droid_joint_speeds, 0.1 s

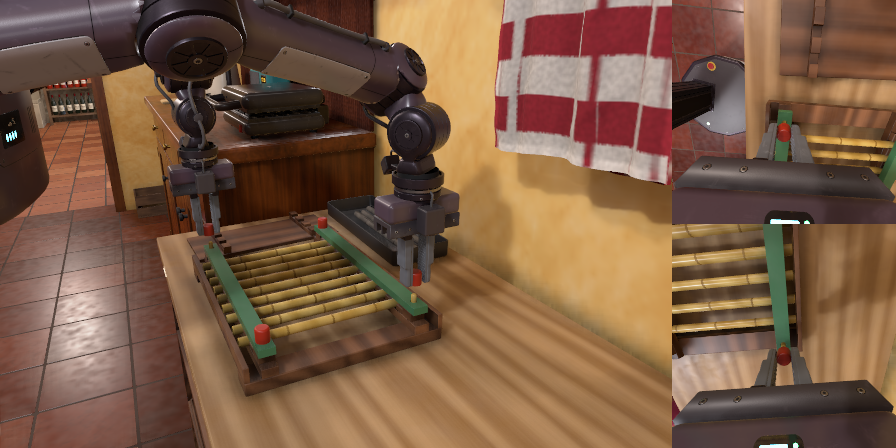R joints 101 4 -129 45 -68 34 34, 644 -126 104, 0 0 -100, 98 18 0, 19. L joints 111 49 -119 131 -72 2 89, 353 180 102, 0 0 -100, 98 17 0, 19. Torso joints 629. Base. Camera 385 -742 430, 21 91 -35, 97 -24 -3

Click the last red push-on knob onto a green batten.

[0.01, 0.04, 0.02, 0.06, 0.01, -0.04, 0.02, 1.00, 0.00, 0.00, 0.00, 0.00, 0.00, 0.00, 0.00, 1.00, 0.000, 0.000, 0.000, 0.00]
